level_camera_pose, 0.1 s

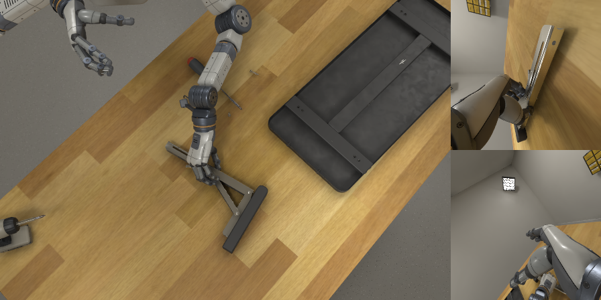R -246 779 511, 95 13 -30, -28 -14 -95, 96, tips 15 -12 123, 21 106 124, 4 106 125, -13 107 122, -28 104 102. L -69 1184 351, 49 77 -41, 63 1 78, 17, tips 17 -33 123, 21 -61 124, 5 -68 126, -13 -74 121, -28 -63 109. Camera 1205, -3 94 33, 100 3 0
R438695378595513470472486405096t500500500i500500500m500500500r500500500l500500500 L483796338549577459563501578017t500500500i500500500m500500500r500500500l500500500

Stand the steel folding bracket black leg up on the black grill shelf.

L476796346549577459563501578002t503466483i499520491m499514494r500506498
